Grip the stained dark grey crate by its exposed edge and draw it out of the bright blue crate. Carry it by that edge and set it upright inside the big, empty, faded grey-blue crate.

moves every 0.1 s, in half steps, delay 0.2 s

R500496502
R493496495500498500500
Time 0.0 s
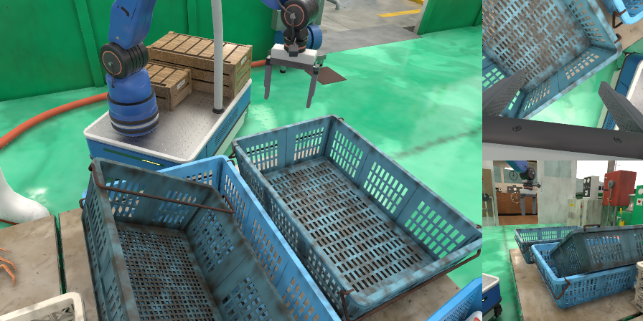C539 R542643504501600500406500533128

R484494484
R471492464498494502500
R457490444497490504500
R442490425497486506500
R433488414495486505500
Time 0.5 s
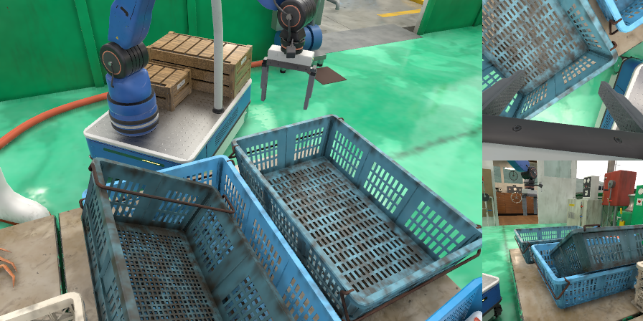C539 R538642499500600500405500530128

R430488409495484505500
R430486409495484505500
R428486407495484505500
R428482407495484505500
R430480407495484507500
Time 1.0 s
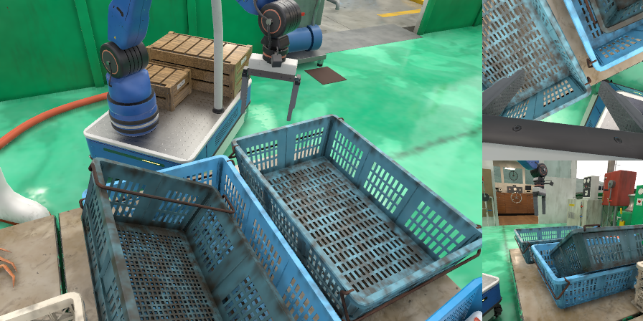C539 R522640477496600497402497517128

R430478409495486507500
R432476410495486507500
R430474409495484505500
R432472410495484505500
R430472409495484505500
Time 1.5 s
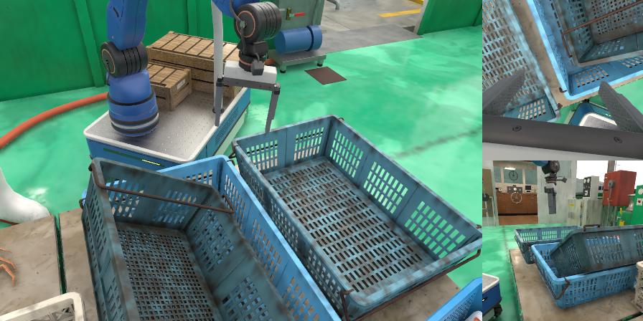C539 R504636453492599493400492504128

R432470410495484507500
R432470410495484507500
R432470410495486505500
R430472409495486505500
R430476409495484505500
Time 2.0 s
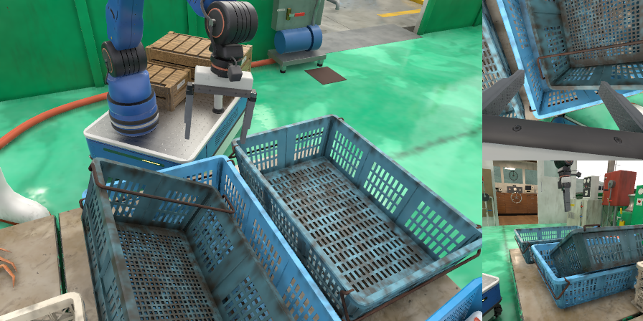C539 R486629429488599488401487490128

R432480410493484505500
R430486407493484505500
R430490407495484507500
R430500407495484507500
R432504408495486505500
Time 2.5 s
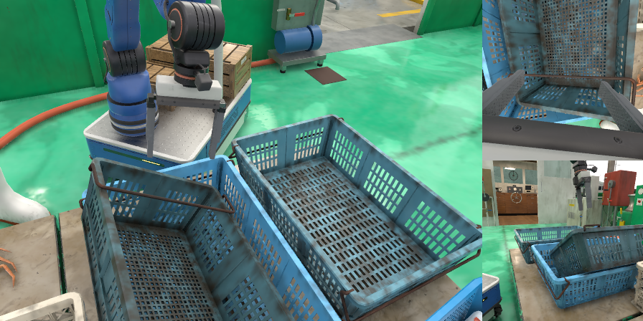C539 R468625405487598483404483477128

R430508409495486505500
R432512410495484505500
R435512414493484505500
R440510421493486505500
R452506437495490505500
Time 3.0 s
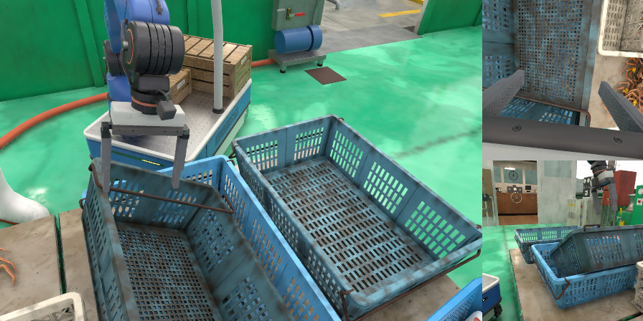C539 R451628381484596478409477464128

R466504457497492504500
R479500477
R491496491
hold
hold
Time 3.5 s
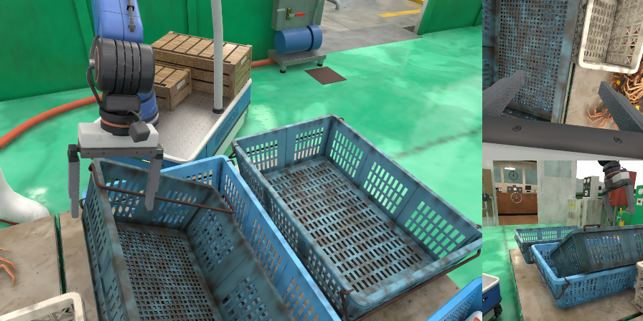C539 R442630369484595475413474458128

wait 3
R501492504
hold
R499492504
hold
hold
